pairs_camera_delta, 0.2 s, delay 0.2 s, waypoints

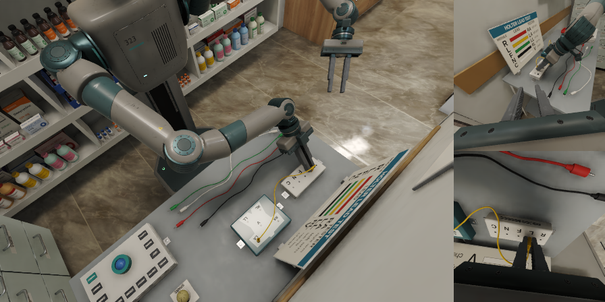R 303 57 881, 51 74 44, 71 -65 28, 11. L 394 -224 864, -8 99 11, -98 -10 19, 31. Base. Camera 874, -11 -50 -86

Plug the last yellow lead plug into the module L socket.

R: position x=+0 y=+2 z=+1 rotation rx=+0.1 ry=-0.3 rz=+0.1 grip=+10 | L: position x=+0 y=+0 z=+0 | base forward=+0 left=+0 turn_left=+0.0
